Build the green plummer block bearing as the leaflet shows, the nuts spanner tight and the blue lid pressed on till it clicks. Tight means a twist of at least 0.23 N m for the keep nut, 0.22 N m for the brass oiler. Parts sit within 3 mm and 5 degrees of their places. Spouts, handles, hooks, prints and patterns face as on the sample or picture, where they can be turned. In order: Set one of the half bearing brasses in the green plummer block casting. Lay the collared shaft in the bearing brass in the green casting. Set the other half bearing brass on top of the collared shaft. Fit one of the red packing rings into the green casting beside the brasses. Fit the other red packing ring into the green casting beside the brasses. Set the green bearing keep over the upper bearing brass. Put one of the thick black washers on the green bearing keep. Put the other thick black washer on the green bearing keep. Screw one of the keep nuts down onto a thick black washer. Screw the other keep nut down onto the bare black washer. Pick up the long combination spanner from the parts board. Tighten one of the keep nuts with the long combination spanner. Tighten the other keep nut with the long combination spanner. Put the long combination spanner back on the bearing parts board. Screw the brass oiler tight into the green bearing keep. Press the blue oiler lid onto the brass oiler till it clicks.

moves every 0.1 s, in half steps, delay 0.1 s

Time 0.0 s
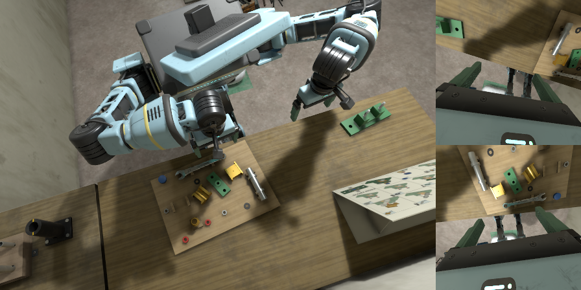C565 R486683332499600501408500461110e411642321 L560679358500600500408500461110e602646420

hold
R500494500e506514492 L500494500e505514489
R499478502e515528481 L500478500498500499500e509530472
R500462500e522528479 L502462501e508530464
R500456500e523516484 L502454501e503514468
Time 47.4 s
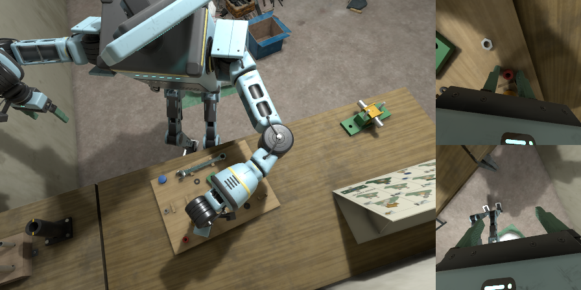C565 R340684366500600500401500516110e294659420 L474740282500600500475500403036e531683335

hold
hold
L500500500500500500480
hold
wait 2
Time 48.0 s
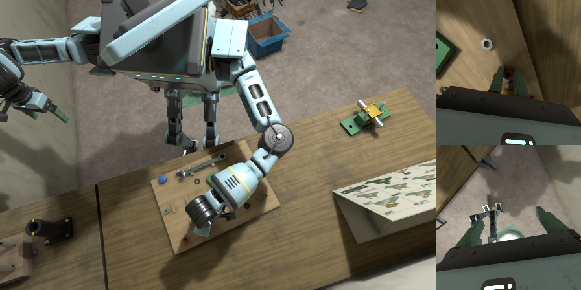C565 R340684366500600500401500516110e294659420 L474740282500600500475500403021e532683335

hold
L500500500500500500494
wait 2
L500490500
L500470500
L501438501
L507408507
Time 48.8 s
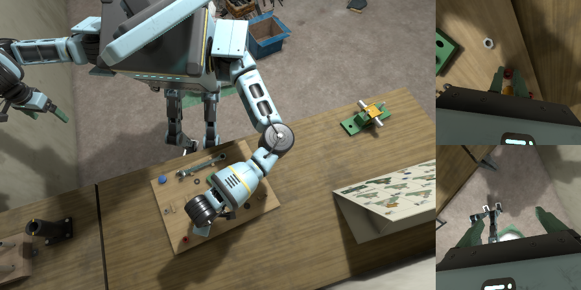C565 R340684366500600500401500516110e294659420 L474735282500600500475500403021e532682335

L532410521500496500500
L572440545500490500500e576470535
L600472562500488500500
L610488569501488501500
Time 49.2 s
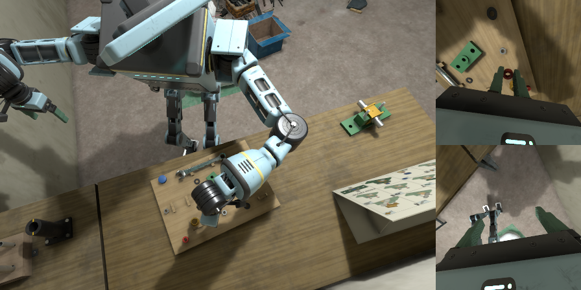C565 R339684366500600500401500516110e294659420 L484719289500600499479499402021e540674338

L610498569503488500500
L612498570501486499500
L609496570501486499500
L610496571501488499500
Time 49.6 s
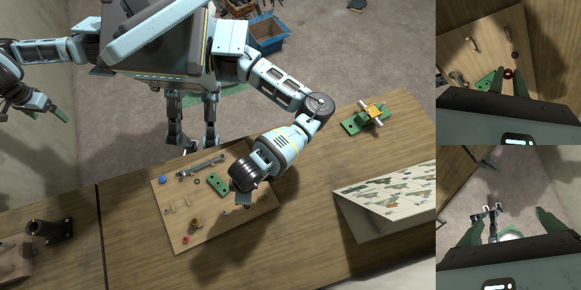C565 R340684366500600500401500516110e294659420 L509718304500600499489499401021e562674355

L609496570501488499500
L612496570503486500500
L610494569501486501500
L607496569500488500500
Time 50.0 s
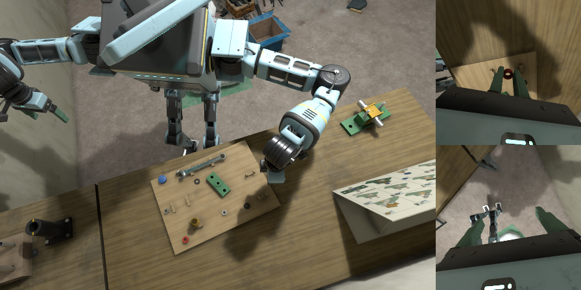C565 R340684366500600500401500516110e294659420 L533717319500600500499500400021e577671379

L606496567501488499500
L609494567500488500500e518486612
L610494569500486500500e508488609
L607496569500486500500
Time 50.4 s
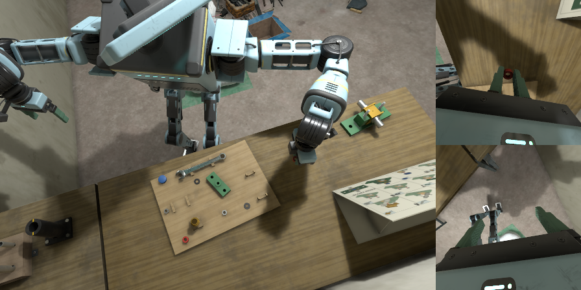C565 R339684366500600500401500516110e294659421 L557716334500600499508499400021e584667404

L607496566501488499500
L609494567501488499500
L610494569500486500500e487496574
L609494567500486500500e487500563
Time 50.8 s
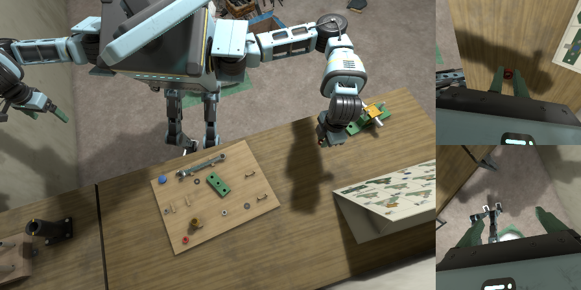C565 R340684366500600500401500516110e294659420 L581715349500600500518500402021e583663425

L609496567501488499500e487500550
L609496567501488499500
L610494569500486500500
L610494569500486500500
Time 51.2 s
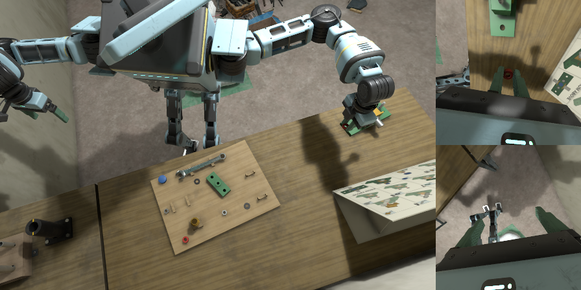C565 R340684366500600500401500516110e294659421 L605713364500600500528500404021e580663437

L610494566501488499500
L609496564501488499500e500504497
L609496564501488499500
L603496562500488497500
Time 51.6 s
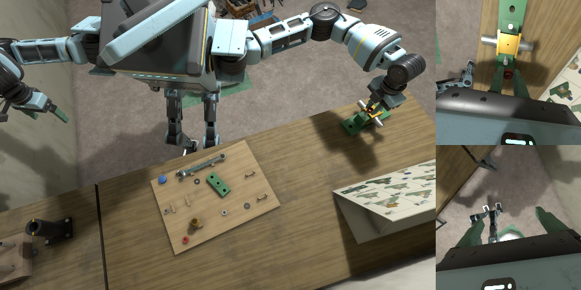C565 R340685366500600500401500516110e294659421 L630712379499600500537500407021e579663439

L582502549499490499500
L551516530500494500500
L525520511501498499500
L508512499
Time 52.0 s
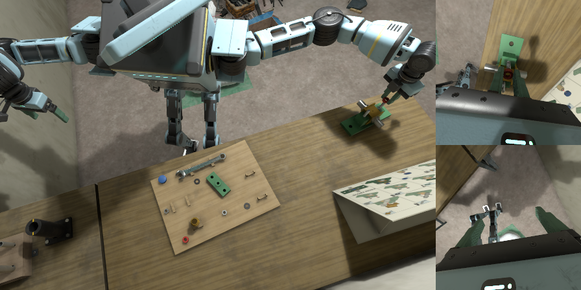C565 R340684366500600500401500516110e294659421 L645714388499600500543500410021e581663433

hold
hold
hold
hold
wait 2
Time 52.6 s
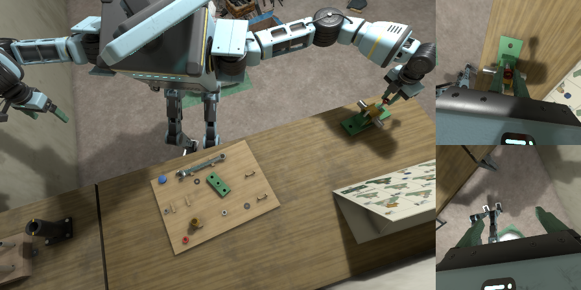C565 R340684366500600500401500516110e294659420 L645715388500600500543500410021e581663433

hold
L499502499
L499508499
L500510500
L500512500
L500512500
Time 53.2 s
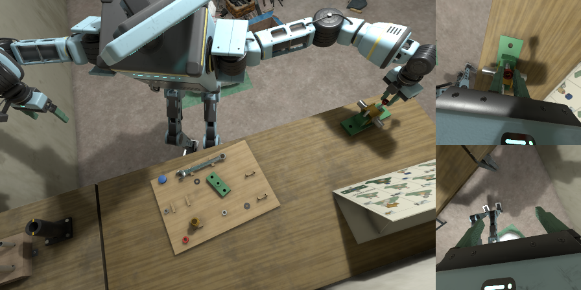C565 R340684366500600500401500516110e294659420 L645717388500600500543500410021e581664433

L500512500
L500512500
L500512500
L500512500
